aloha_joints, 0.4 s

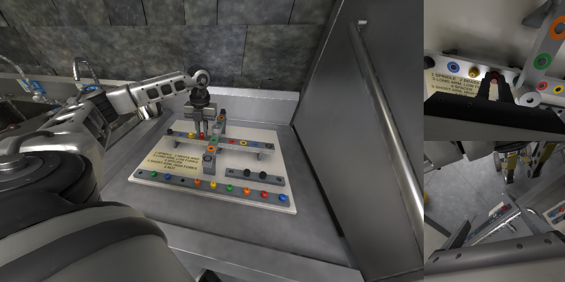R joints 154 75 -101 131 -41 116 -114, 210 -280 297, 0 0 -100, 0 100 0, 110. L joints 75 69 -68 97 -94 99 55, 434 383 94, 1 0 -100, 47 -88 0, 17. Torso joints 300. Base. Head 40 38. Camera 105 55 415, 60 51 -62, 64 -77 0
[1.310, 1.209, -1.180, 1.700, -1.645, 1.721, 0.958, 0.16, 2.687, 1.314, -1.756, 2.282, -0.718, 2.022, -1.996, 1.00, 0.300, 0.000, 0.000, 0.000, 0.699, 0.665]

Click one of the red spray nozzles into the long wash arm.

[1.267, 1.207, -1.198, 1.688, -1.663, 1.668, 0.947, 0.00, 2.683, 1.303, -1.759, 2.276, -0.721, 2.018, -1.996, 1.00, 0.299, 0.000, 0.000, 0.000, 0.697, 0.664]
